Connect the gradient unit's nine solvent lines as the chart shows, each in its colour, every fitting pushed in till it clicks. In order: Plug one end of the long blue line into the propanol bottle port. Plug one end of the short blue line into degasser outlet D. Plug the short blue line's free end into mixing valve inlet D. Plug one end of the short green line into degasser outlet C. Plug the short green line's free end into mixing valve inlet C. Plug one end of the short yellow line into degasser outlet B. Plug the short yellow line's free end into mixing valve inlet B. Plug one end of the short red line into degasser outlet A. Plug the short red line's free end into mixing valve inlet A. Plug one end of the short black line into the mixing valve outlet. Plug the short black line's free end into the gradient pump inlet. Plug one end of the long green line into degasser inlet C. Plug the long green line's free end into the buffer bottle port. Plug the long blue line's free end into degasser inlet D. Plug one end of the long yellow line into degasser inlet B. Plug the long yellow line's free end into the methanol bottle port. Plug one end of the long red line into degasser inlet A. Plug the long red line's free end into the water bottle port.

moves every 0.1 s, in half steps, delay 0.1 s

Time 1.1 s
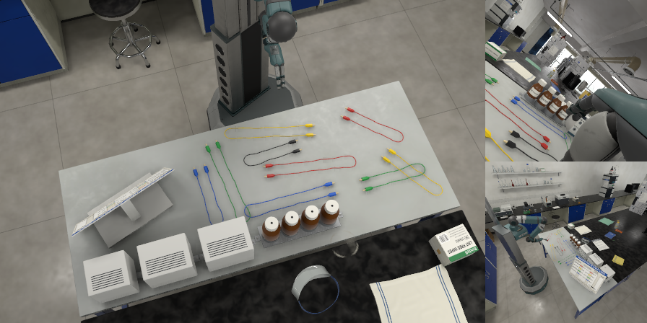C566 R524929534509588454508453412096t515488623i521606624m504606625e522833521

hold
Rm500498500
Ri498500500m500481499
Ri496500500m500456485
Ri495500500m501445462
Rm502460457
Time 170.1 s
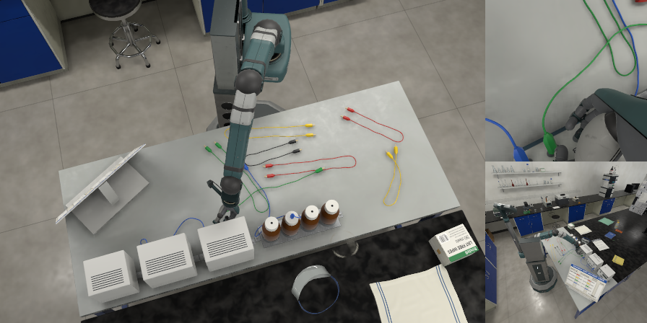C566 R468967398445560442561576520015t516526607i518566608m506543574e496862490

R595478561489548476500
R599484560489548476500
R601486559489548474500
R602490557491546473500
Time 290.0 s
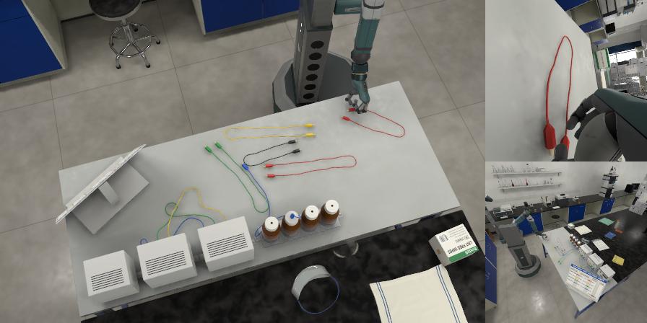C566 R604980527456585471555500416015t517526606i517568608m506543574e609847585

R500518500
R500510500
hold
hold
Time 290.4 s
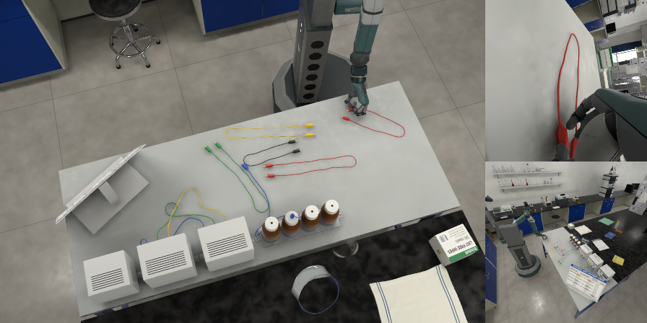C566 R604984527456585471555500416015t517526606i517568608m506543574e609851582

Rt501505500i501495500
hold
Rt500504500i500495500
Ri500495500
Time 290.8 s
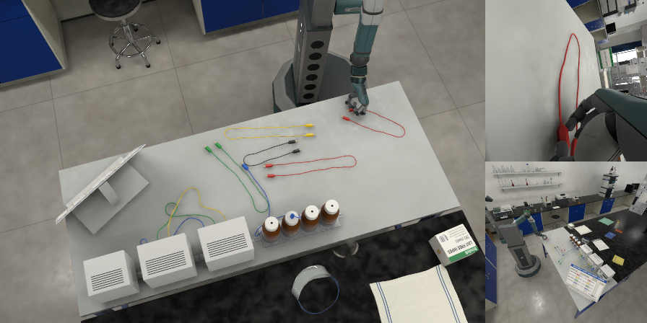C566 R604984527456585471555500416008t518530606i518563608m506543574e609851582

Rt500501500i501495500
Rt500502500i501495500
Rt500499499i500499499
Rt500501498i500498498m500500498
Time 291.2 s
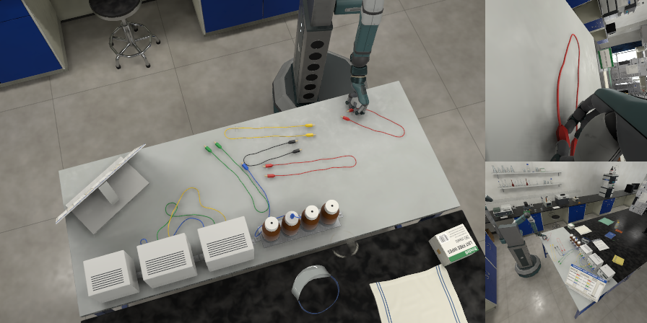C566 R604984527456585471555500416005t517531607i519559608m506543574e609851582

Rm500500497
Rt500502500i500498500m500500497
Ri500498500m500500497
Rm500500497
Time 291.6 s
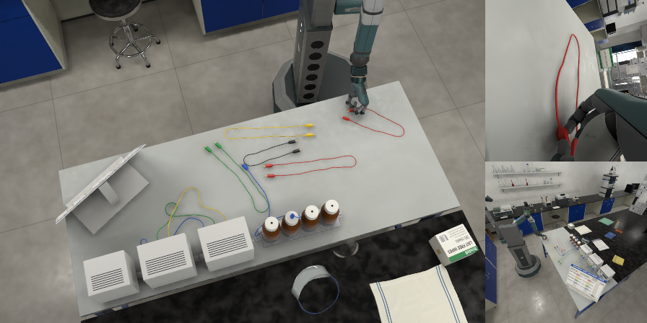C566 R604984527456585471555500416004t517532605i518559607m506544571e609851582

Ri501497499m500500497
hold
Ri500499500m500500501
R500500500t500499500i500501500m500500502
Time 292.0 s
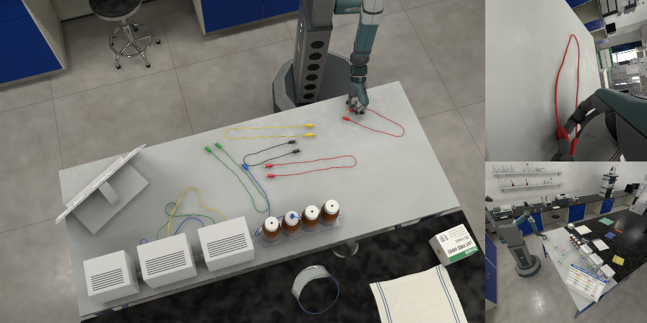C566 R604984527456585471555500416004t517532606i519559608m506544568e609851582

Rt500496501i499503500
Rt499495501i499504499
Rt500498500i499505500m500500501
Rm500500502
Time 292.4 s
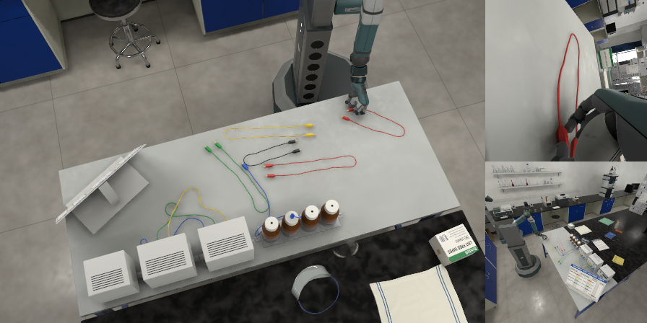C566 R604984527456585471555500416010t517528606i518562607m506544569e609851582

Rm500500504
Rt500498500i500503500
R500498500
R500494500m500500501
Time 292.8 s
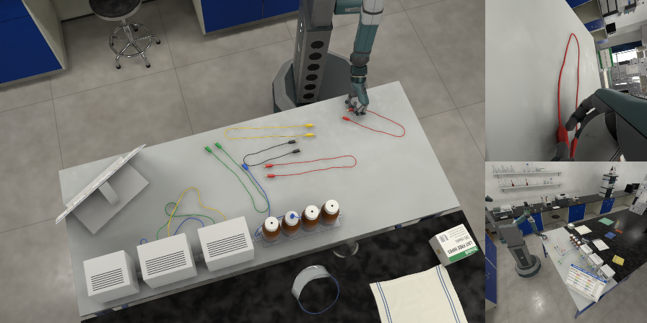C566 R604984527456585471555500416013t517527606i518567608m506543573e609851582

R500486500
R500478500
R500468500
R500464500
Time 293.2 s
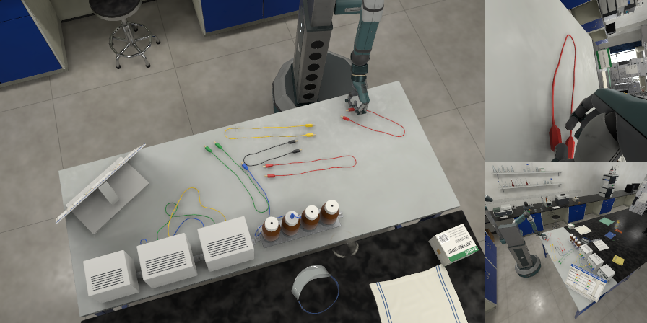C566 R604979527456585471555500416014t517527606i518567608m506543574e609847585

R500474500
hold
hold
hold
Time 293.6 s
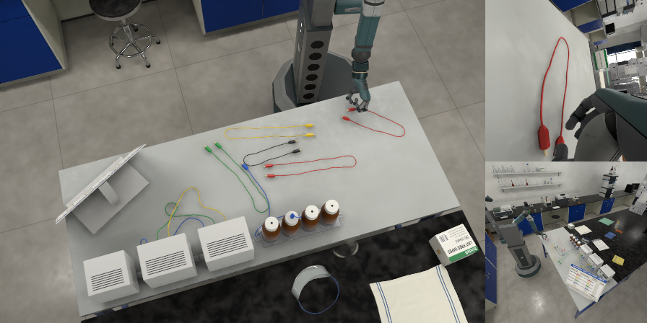C566 R604976527456585471555500416014t517527606i518567608m506543574e609844587

R500484500t500499500i500501500
R500472500
R498492501
R496522501
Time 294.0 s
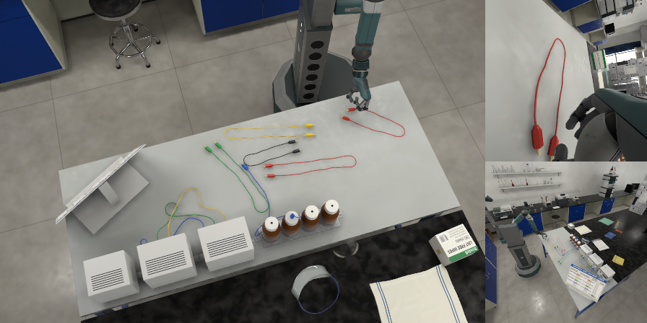C566 R604973527456585471555500416015t517526606i518568608m506543574e610842589

R497524499
R499510498
hold
hold
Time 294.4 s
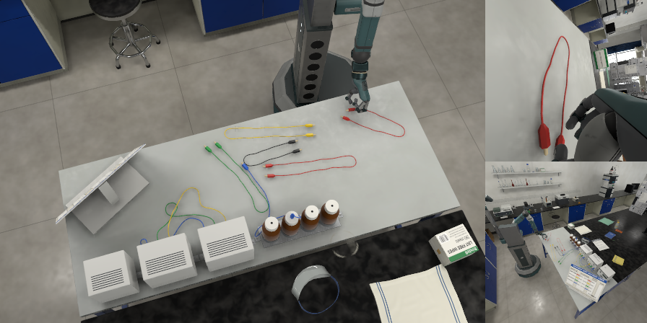C566 R604976527456585471555500416015t517526606i518568608m506543574e609845587

R500508500502500499500
R501518502
R501526502
R501530502
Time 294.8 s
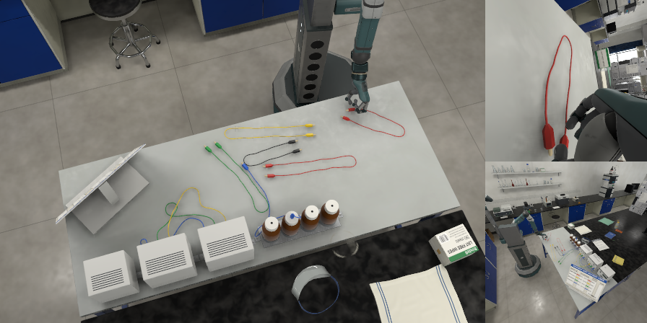C566 R604980527456585472555500416015t517526606i518568608m506543574e609847585

R500528500
R500520500
R500510500
hold
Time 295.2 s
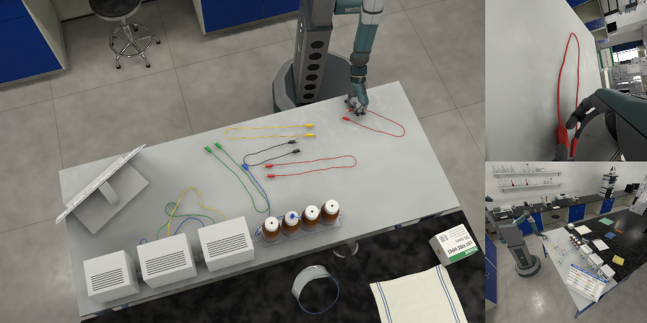C566 R604984527456585472555500416015t517526606i518568608m506543574e609851582

hold
Rt500505500i500495500
hold
Ri500495500
Ri501495500
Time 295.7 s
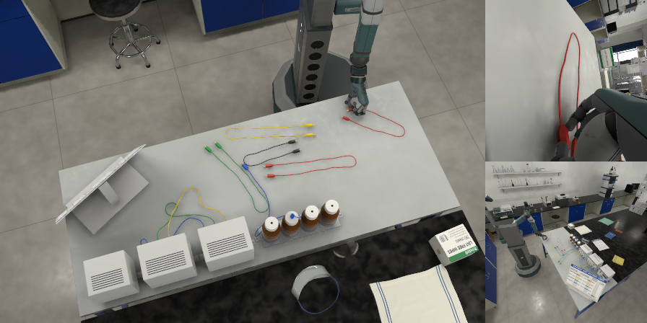C566 R604984527456585472555500416009t517530606i518564608m506543574e609851582

Ri501495500
Rt501502500i501495500
Rt501499500i500499499
Rt501501499i500499498m500500498
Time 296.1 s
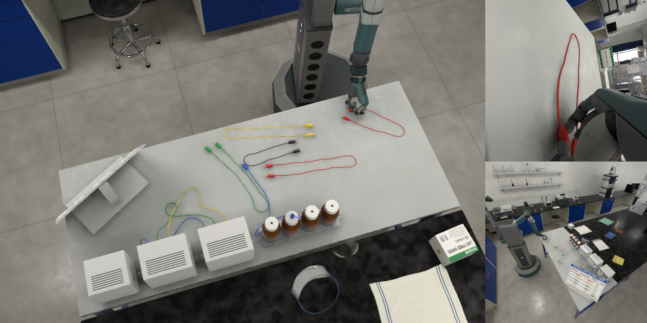C566 R604984527456585472555500416006t517531606i519559608m507543574e609851582

Rm500500497
Rt500503499i500497499m500500497
Rm500500497
Rm500500497
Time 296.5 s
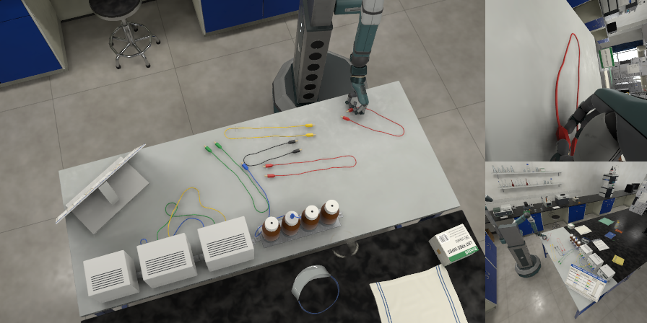C566 R604984527456585472555500416004t518532606i518559607m507543570e609851582

Rm500500497
hold
R500500500t500500499i500499500m500500501
Rt500499500i500501500m500500502
R500500500502500499500t500496501i500503500
Rt500496501i500504500
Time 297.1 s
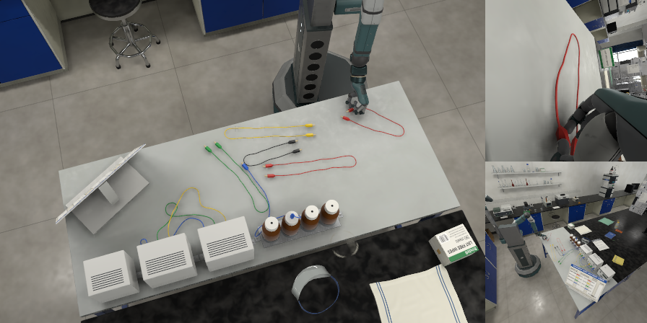C566 R604984527456585472555500416004t518532606i518559608m507543569e609851582

R500500500500500500500t500498500i499504500m500500501
Ri499503500m500500503
Rm500500503
R500498500t500498500i500503500m500500503
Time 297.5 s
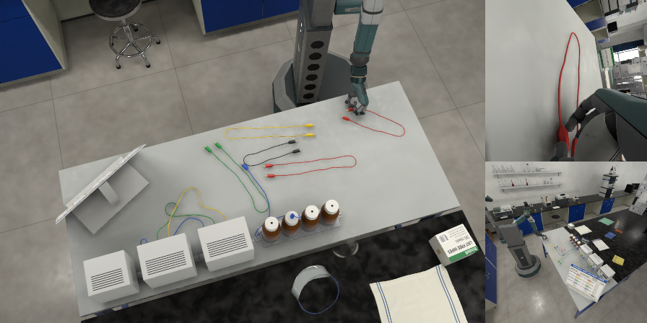C566 R604984527456585472554501416010t518529606i518564608m507543571e609851582

hold
R500494500
R500488500
R500478500m500500501
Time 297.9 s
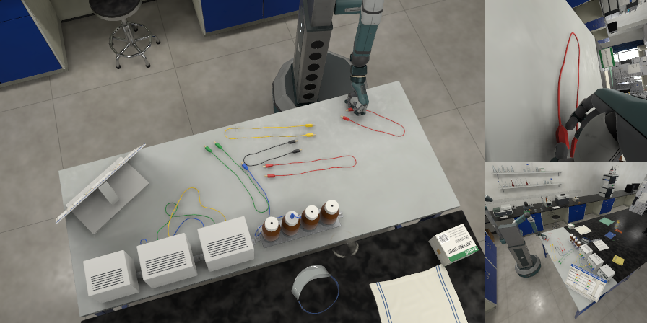C566 R604983527456585472554501416013t518527606i518567608m507543573e609850582

R500468500
R500464500
R500474500
hold
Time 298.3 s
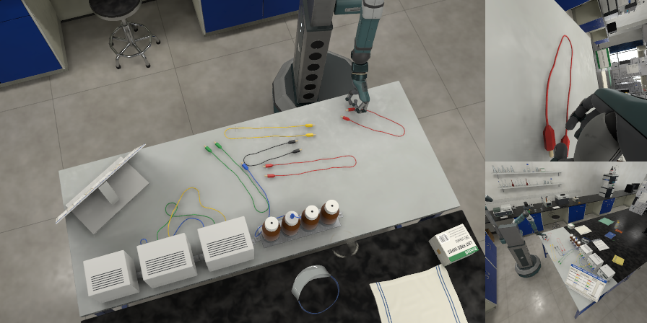C566 R604978527456585472555501416013t518527606i518567608m507543574e609845586

hold
hold
R498486501502506495500
R498472501506514487500
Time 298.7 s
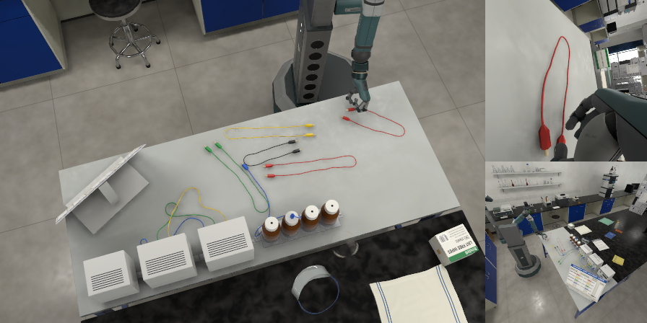C566 R604976527456585472555501416013t518527606i518567608m507543574e609844587

R498476505509524479500
R496492510510532472500
R495508509513536469500
R496516506512536471500
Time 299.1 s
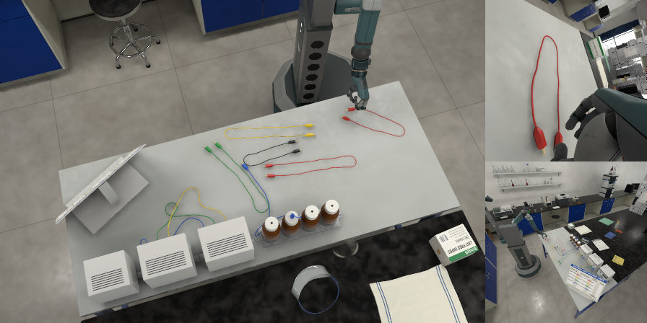C566 R604973528465592483541499409013t518527606i518567608m507543574e608840591

R497526503510528477500
R498532501507520484500
R498524501
hold
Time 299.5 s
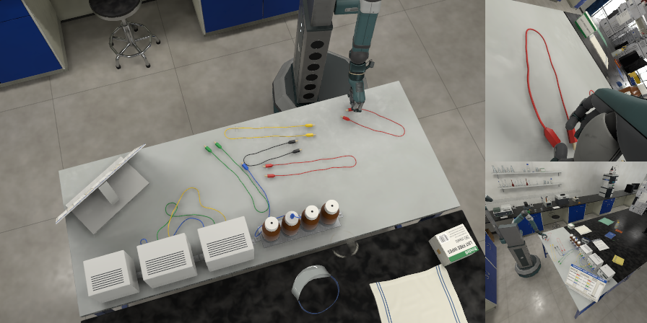C566 R604978530479598496521501402013t518527606i518567608m507543574e607843588

hold
R500498500500500500500
R501500497499502498500
R501508491501510491500
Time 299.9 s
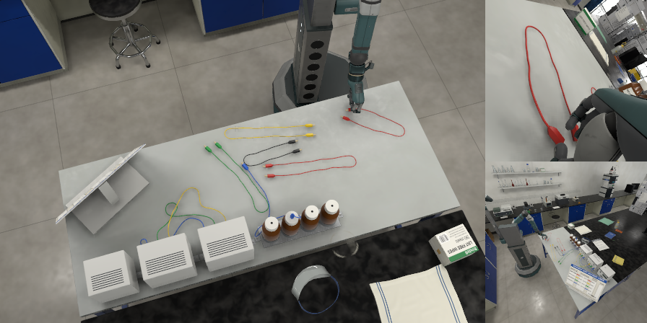C566 R603979530480598497520501402013t518527606i518567608m507543574e607843588

R502516484501518487500
R501526487500514489500
R500532496
R500526500
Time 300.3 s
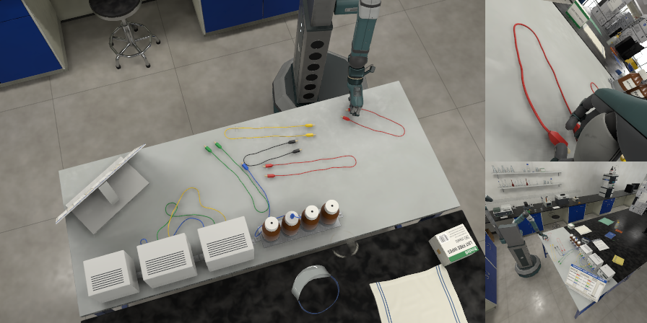C566 R604983527486599499511500401013t518527606i518567608m507543574e606848584

R501518502t500505500i500495500
R500510500
hold
Ri500496501
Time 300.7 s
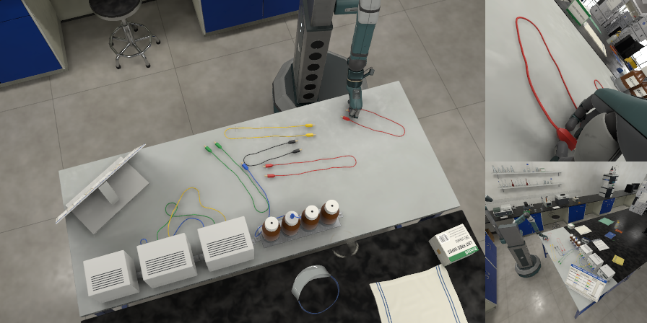C566 R604986527486599498511499401008t518530606i518563607m507543574e606849583

Ri500496501
Rt500502500i500496501
Rt500499499i500501500
Rt500502498i500499499m500500497
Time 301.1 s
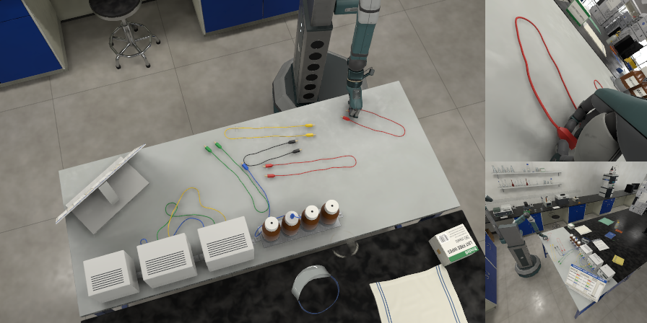C566 R604986527486599498510499401005t518532606i518560607m507543574e606849583

R500506504501496502500t500502499
R501504502501484513500i500497500m500500497
R501502502498470522500m500500497
R501502502494462528500t500502499m500500497
